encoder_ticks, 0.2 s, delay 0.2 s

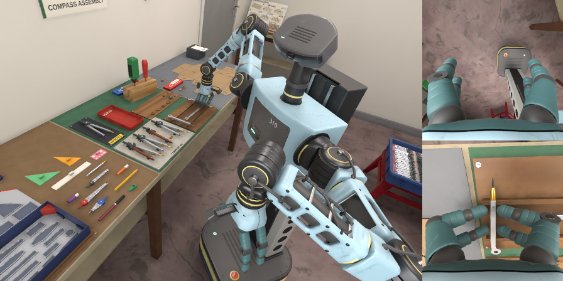R joints 35 143 -97 117 123 -37 -85, 75 -581 5, 0 0 -100, 77 63 0, 12, tips 19 -14 109, 19 14 108, -19 14 108, -19 -14 109. L joints 91 72 -62 121 106 -114 142, 369 289 224, 1 0 -100, 0 -100 0, 112, tips 19 66 131, 19 -66 131, -19 -66 131, -19 66 131. Torso joints 616. Base. Camera 597 520 731, -37 -69 -62, -91 39 11
2448,3671,945,3378,3443,1625,1086,12,19,-14,109,19,14,108,-19,14,108,-19,-14,109,3083,2868,1346,3421,3253,747,3664,112,19,66,131,19,-66,131,-19,-66,131,-19,66,131,616,0,0,2048

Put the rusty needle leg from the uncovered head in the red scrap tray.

2439,3700,979,3404,3449,1603,1101,12,19,-14,109,19,14,108,-19,15,108,-19,-14,109,3083,2868,1346,3421,3253,747,3664,112,19,66,131,19,-66,131,-19,-66,131,-19,66,131,616,0,0,2048
